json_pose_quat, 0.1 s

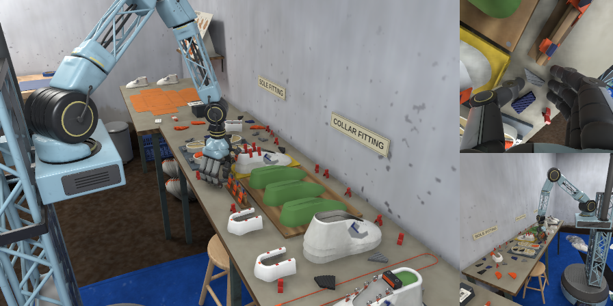R 559 127 23, 0 0 -100, -91 -42 0, 45, tips 0 -35 175, 30 34 178, 0 33 178, -30 34 178. Base. Camera 66 -983 717, 39 81 -44, 89 -45 -3
{"arm": {"position": [0.559, 0.127, 0.023], "rotation": [0.001, 0.841, -0.540, -0.001], "gripper": 0.045, "thumb": [0.000, -0.035, 0.175], "index": [0.030, 0.034, 0.178], "middle": [0.000, 0.033, 0.178], "ring": [-0.030, 0.034, 0.178]}, "base": [0.000, 0.000, 0.000]}

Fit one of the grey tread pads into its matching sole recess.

{"arm": {"position": [0.559, 0.127, 0.021], "rotation": [0.001, 0.842, -0.540, -0.001], "gripper": 0.035, "thumb": [0.000, -0.029, 0.175], "index": [0.030, 0.028, 0.178], "middle": [0.000, 0.027, 0.178], "ring": [-0.030, 0.028, 0.178]}}
